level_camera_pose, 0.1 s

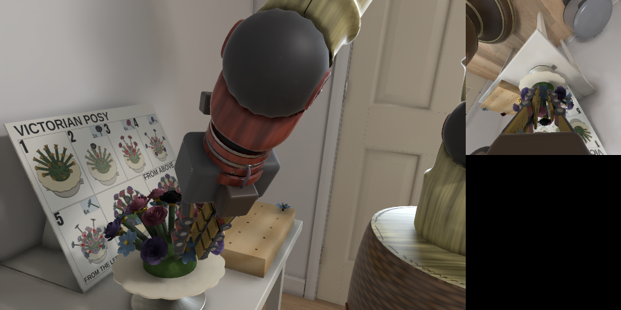R -38 230 440, -26 82 51, -90 -2 -43, 16. Base. Camera 390, 2 25 97, 100 -7 0
R491557360474582551410498457016 B500500500

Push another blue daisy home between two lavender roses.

R490558361474582551410498457016
